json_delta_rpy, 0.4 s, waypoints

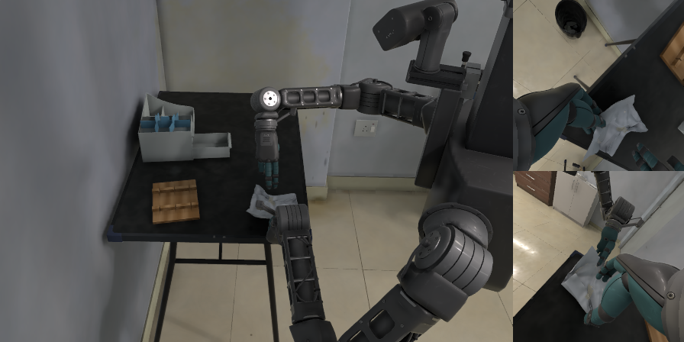R 509 -155 871, -5 -3 -100, -33 95 -1, 72, tips 15 4 125, 24 90 125, 6 94 125, -10 40 66. L 451 -35 826, 27 -93 -26, -13 -30 94, 0, tips 18 -46 125, 22 -57 128, 5 -39 121, -13 -47 122. Base. Camera 175 897 1737, 27 -74 -61, -94 -35 2

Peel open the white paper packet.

{"right": {"position": {"x": -16.4, "y": 7.9, "z": -12.3}, "rotation": {"roll": -2.2, "pitch": -0.9, "yaw": -1.7}, "grip": 0.44, "thumb": {"thumb_x": -0.1, "thumb_y": 12.7, "thumb_z": 0.0}, "index": {"index_x": 0.0, "index_y": -14.6, "index_z": 0.1}, "middle": {"middle_x": 0.0, "middle_y": -16.1, "middle_z": 0.0}, "ring": {"ring_x": 0.1, "ring_y": 0.2, "ring_z": 0.6}}, "left": {"position": {"x": 0.2, "y": -0.4, "z": 0.1}, "thumb": {"thumb_x": 4.2, "thumb_y": -45.2, "thumb_z": -29.6}, "index": {"index_x": -4.6, "index_y": 35.9, "index_z": -18.2}, "middle": {"middle_x": 1.0, "middle_y": 4.9, "middle_z": -3.3}, "ring": {"ring_x": 0.0, "ring_y": 0.1, "ring_z": -0.1}}}
